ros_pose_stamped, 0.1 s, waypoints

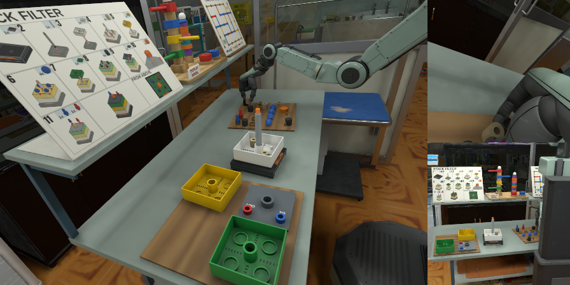R 807 -128 69, 3 8 -100, 96 -29 0, 10, tips 19 34 149, 21 73 150, 8 54 76, -14 51 67. Base. Camera 316 914 494, 50 -70 -50, -85 -52 -12
pose: {position: {x: 0.8065, y: -0.1278, z: 0.0689}, orientation: {x: -0.801, y: -0.597, z: -0.033, w: 0.022}}
gripper: {position: 0.0105}
thumb: {thumb_x: 0.0193, thumb_y: 0.0339, thumb_z: 0.1486}
index: {index_x: 0.0212, index_y: 0.0731, index_z: 0.1499}
middle: {middle_x: 0.0082, middle_y: 0.0538, middle_z: 0.0758}
ring: {ring_x: -0.0137, ring_y: 0.0513, ring_z: 0.0673}
base: {forward: 0.0000, left: 0.0000, turn_left: 0.000}

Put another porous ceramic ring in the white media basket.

pose: {position: {x: 0.8066, y: -0.1278, z: 0.0938}, orientation: {x: -0.801, y: -0.597, z: -0.033, w: 0.022}}
gripper: {position: 0.0000}
thumb: {thumb_x: 0.0207, thumb_y: 0.0412, thumb_z: 0.1473}
index: {index_x: 0.0221, index_y: 0.0668, index_z: 0.1481}
middle: {middle_x: 0.0082, middle_y: 0.0531, middle_z: 0.0770}
ring: {ring_x: -0.0137, ring_y: 0.0514, ring_z: 0.0672}
